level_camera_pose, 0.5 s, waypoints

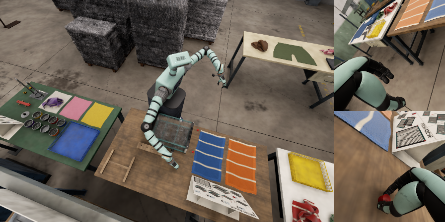R 107 1309 224, 1 100 0, 74 0 -67, 5, tips 13 26 104, 13 51 105, 6 37 58. L 601 1074 1000, 0 100 0, -69 0 73, 40, tips 13 -13 105, 18 -66 105, 4 -65 105. Base. Camera 2125, 2 85 53, 100 -2 0
R527827306501600500574500433005t500500500i500500500m500500500 L650769500500600500431500573040t500500500i500500500m500500500 B500500500

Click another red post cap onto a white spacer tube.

R527823306501600500574500433000t501511497i501488496m500500496 Lt500501500
